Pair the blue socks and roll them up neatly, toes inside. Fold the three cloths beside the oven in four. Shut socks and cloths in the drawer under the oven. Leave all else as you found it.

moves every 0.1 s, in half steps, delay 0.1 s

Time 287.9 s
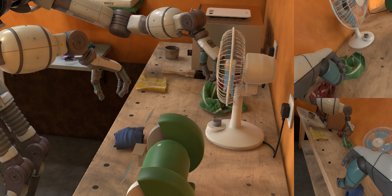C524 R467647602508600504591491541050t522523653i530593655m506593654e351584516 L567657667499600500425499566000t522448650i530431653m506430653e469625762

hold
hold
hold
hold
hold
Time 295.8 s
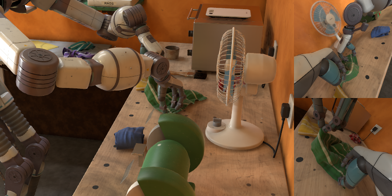C524 R524678635501600500571499571037t521529653i530587654m506586654e418606547 L505654669500600500424500565000t522448650i530431653m506430653e452638789

Ri500499500m500499500
R502506502t501507499i500496499m500498499
Rt501512498i500494499m500497499
R502506504
Rt501508499i500496500m500497500
R502504504i500497500m500497500
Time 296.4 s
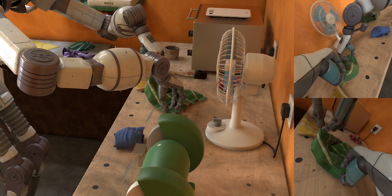C524 R525678635501600501571499571021t522540651i530580653m506582653e418606547 L505654669500600500424500565000t522448650i530431653m506430653e452638789

Rt500504500i500497500m500497500
Rt500504500i500497500m500497500
Rt500504499i500497499m500497500
Rt500504499i500496499m500497500
Rm500497500
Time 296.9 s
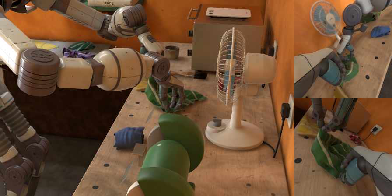C524 R525678636501600501571499571010t522546651i530575653m506578653e418607548 L505654669500600500424500565000t522448650i530431653m506430653e452638789

hold
Rt500502500i500498500
Rm500499500
Ri500498500m500499500
hold
Rt500498501i500501501
Rt499496501i500502501m500500501
Rt500499501i500500501m500499501
R500504502t500504499i500498500m500498500
R502504502t500505499i500497500m500498500
R502504502t500505498i500497499m500498499
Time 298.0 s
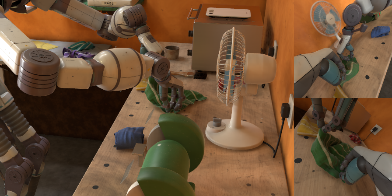C524 R525678636501600501571499571003t522548651i530571653m506573653e418607548 L505654669500600500424500565000t522448650i530431653m506430653e452638789

R502504502t500504499m500498499
Ri500498500m500498500
R502502502i500499500
Ri500499500
R502504502t500503500i500498500m500499500
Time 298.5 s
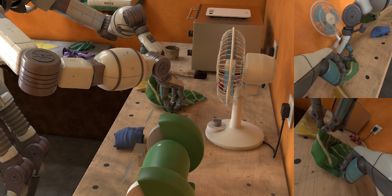C524 R525678636501600501571499571000t522551650i530568653m506570653e419607548 L505654669500600500424500565000t522448650i530431653m506430653e452638789

hold
Rm500499500
Rt501504499i500498499m500498500
hold
Ri500497499
Rt500504499
Rm500499500
hold
R500500498t501505499e500492498
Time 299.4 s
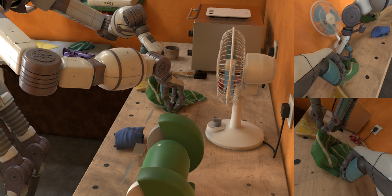C524 R525678637501600501571499571000t522552651i530567653m506568653e419607549 L505653669500600500424500565000t522448650i530431653m506430653e452638789

R500490498500502500500m500499500
R500480498500506500500
R498474498500506500500i500496499
R496468498500506500500t501505498m500498499
R494466497500508500500
